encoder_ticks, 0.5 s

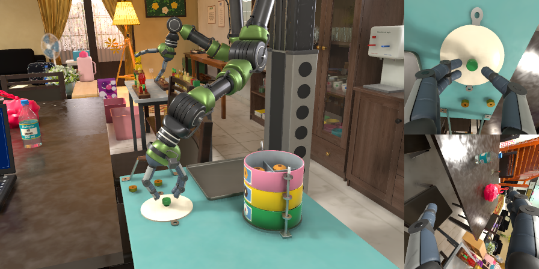R joints 12 -13 135 0 -109 0, 475 -304 1087, 79 -17 -59, 58 -12 80, 126, tips 0 -75 146, 12 74 147, -12 74 147. L joints 38 25 53 30 -48 131, 563 548 847, 0 0 -100, 100 5 0, 35, tips 0 27 146, 12 -25 146, -12 -26 146. Torso joints 757. Base. Camera 696 1388 1288, -26 -91 -31, -96 28 -3
2185,1904,3586,2048,809,2048,126,0,-75,146,12,74,147,-12,74,147,2481,2337,2653,2386,1501,3536,35,0,27,146,12,-25,146,-12,-26,146,757,0,0,2048

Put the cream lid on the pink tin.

2185,1904,3586,2048,809,2049,126,0,-75,146,12,74,147,-12,74,147,2482,2354,2591,2408,1539,3504,35,0,27,146,12,-25,147,-12,-25,146,757,0,0,2048
